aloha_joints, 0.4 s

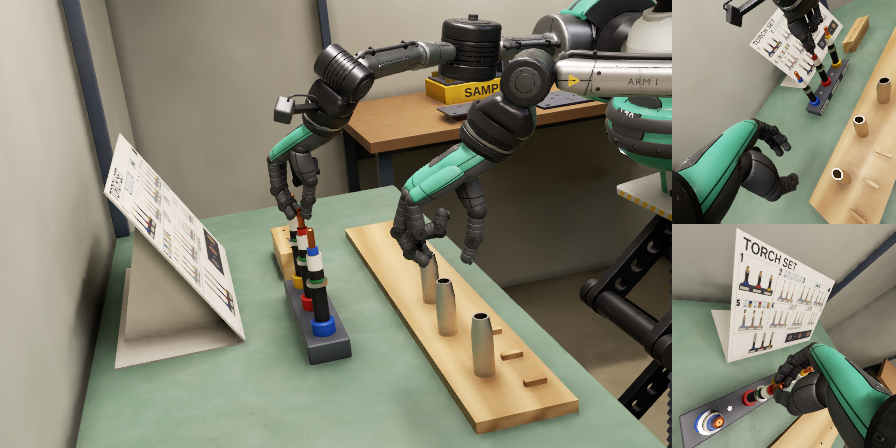R joints 105 -11 -94 35 63 -97 94, 648 3 171, -1 0 -100, 62 -79 0, 7, tips 15 36 124, 24 58 126, 6 58 125, -10 40 62, -21 39 56. L joints 125 74 -110 105 98 -58 1, 523 289 180, 0 1 -100, -87 50 1, 34, tips 15 -22 124, 24 -71 125, 6 -71 125, -10 -40 66, -21 -39 59. Torso joints 249. Base. Camera 774 1107 519, -15 -93 -32, -97 20 -12
[2.176, 1.288, -1.915, 1.841, 1.712, -1.015, 0.020, 0.35, 0.015, -0.022, 0.124, 0.024, -0.071, 0.125, 0.006, -0.071, 0.125, -0.010, -0.040, 0.066, -0.021, -0.039, 0.059, 1.839, -0.189, -1.644, 0.605, 1.096, -1.700, 1.633, 0.07, 0.015, 0.036, 0.124, 0.024, 0.058, 0.126, 0.006, 0.058, 0.125, -0.010, 0.040, 0.062, -0.021, 0.039, 0.056, 0.249, 0.000, 0.000, 0.000]

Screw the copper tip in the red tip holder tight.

[2.175, 1.289, -1.915, 1.841, 1.712, -1.015, 0.020, 0.36, 0.015, -0.022, 0.124, 0.024, -0.072, 0.125, 0.006, -0.071, 0.125, -0.010, -0.041, 0.065, -0.022, -0.039, 0.059, 1.827, 0.141, -1.585, 1.101, 1.082, -1.448, 1.283, 0.13, 0.015, 0.032, 0.124, 0.024, 0.060, 0.126, 0.006, 0.061, 0.125, -0.010, 0.040, 0.065, -0.021, 0.039, 0.060, 0.249, 0.000, 0.000, 0.000]
